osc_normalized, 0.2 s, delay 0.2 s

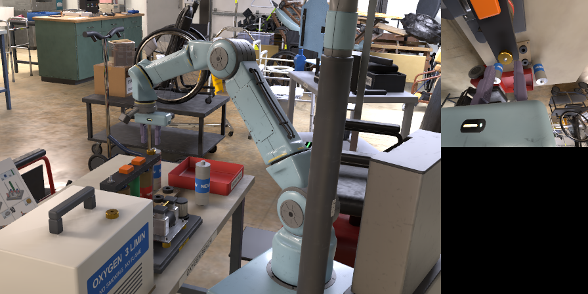R 640 -22 272, -1 1 -100, 93 36 -1, 34. Base. Camera -419 925 735, 59 -74 -32, -77 -64 4

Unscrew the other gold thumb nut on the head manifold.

[-0.007, 0.001, -0.087, 0.000, 0.000, 0.000, 0.07, 0.000, 0.000, 0.000]
